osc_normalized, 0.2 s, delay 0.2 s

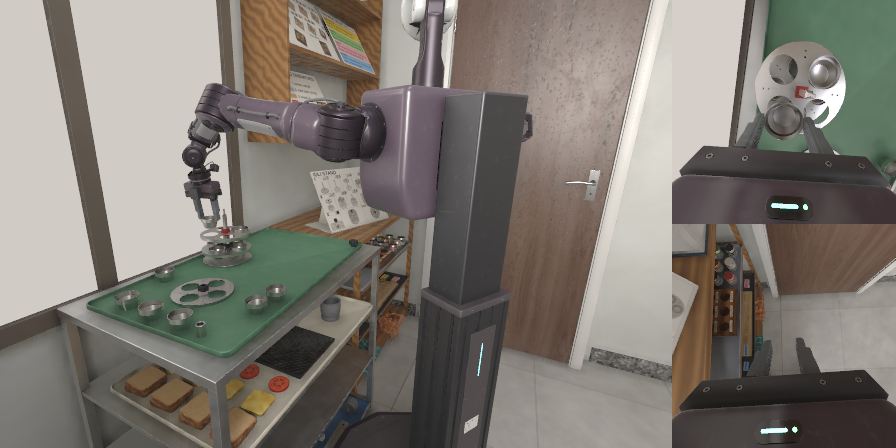R 496 -518 170, 28 -41 -87, -82 -57 0, 34. L 631 397 170, 10 -14 -98, -77 -63 1, 56. Base. Camera -561 601 464, 83 -49 -27, -51 -86 1

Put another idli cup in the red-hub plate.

[-0.004, 0.005, 0.004, 0.000, 0.000, 0.000, 0.39, 0.000, 0.003, -0.019, 0.000, 0.000, 0.000, 0.10, 0.000, 0.000, 0.000]
